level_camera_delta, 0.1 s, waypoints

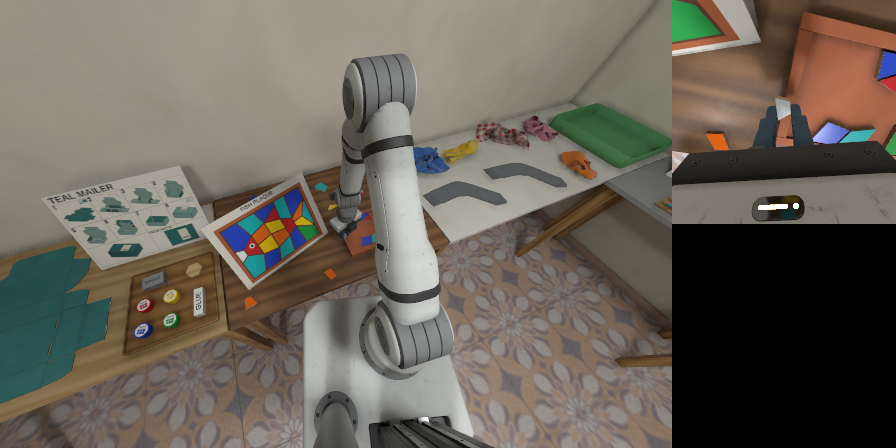R 34 754 464, -1 100 0, 79 1 62, 16. Base. Camera 820, 0 83 56, 100 0 0

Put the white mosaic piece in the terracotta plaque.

R520509517500529499497 B500500499
